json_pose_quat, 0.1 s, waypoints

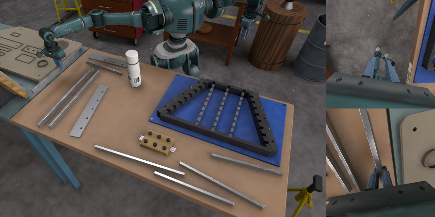R -73 -766 85, -1 0 -100, -76 -65 0, 12. L 325 246 209, 0 0 -100, 38 -92 -1, 28. Base. Camera 1159 -727 936, -58 31 -75, 47 88 0
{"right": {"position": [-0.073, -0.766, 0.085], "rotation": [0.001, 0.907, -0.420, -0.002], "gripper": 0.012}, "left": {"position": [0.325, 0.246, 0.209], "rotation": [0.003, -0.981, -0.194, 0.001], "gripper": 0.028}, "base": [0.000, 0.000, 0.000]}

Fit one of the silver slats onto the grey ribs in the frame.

{"right": {"position": [-0.017, -0.735, 0.115], "rotation": [0.000, 0.927, -0.375, -0.002], "gripper": 0.000}, "left": {"position": [0.325, 0.247, 0.210]}}
